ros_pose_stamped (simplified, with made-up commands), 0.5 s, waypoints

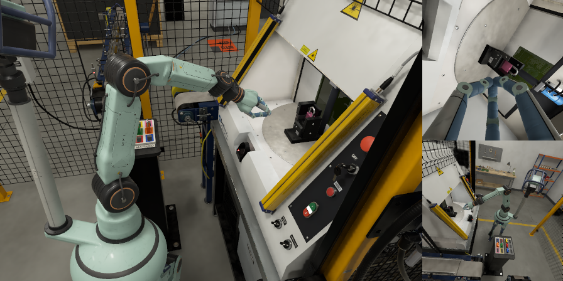R 410 -455 289, 33 -73 -60, 24 -55 80, 0, tips 0 -7 147, 7 5 148, -7 5 147. Base. Camera -564 -414 929, 75 14 -64, 20 -98 2
pose: {position: {x: 0.4097, y: -0.4549, z: 0.2893}, orientation: {x: 0.874, y: 0.184, z: 0.097, w: 0.439}}
gripper: {position: 0.0002}
thumb: {thumb_x: 0.0000, thumb_y: -0.0073, thumb_z: 0.1471}
index: {index_x: 0.0071, index_y: 0.0046, index_z: 0.1476}
middle: {middle_x: -0.0074, middle_y: 0.0045, middle_z: 0.1474}
base: {forward: 0.0000, left: 0.0000, turn_left: 0.000}

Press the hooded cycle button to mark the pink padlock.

pose: {position: {x: 0.3655, y: -0.3632, z: 0.2285}, orientation: {x: 0.866, y: 0.181, z: 0.100, w: 0.455}}
gripper: {position: 0.0000}
thumb: {thumb_x: 0.0000, thumb_y: -0.0026, thumb_z: 0.1448}
index: {index_x: 0.0011, index_y: 0.0006, index_z: 0.1446}
middle: {middle_x: -0.0014, middle_y: 0.0006, middle_z: 0.1444}
base: {forward: -0.0001, left: 0.0002, turn_left: 0.000}
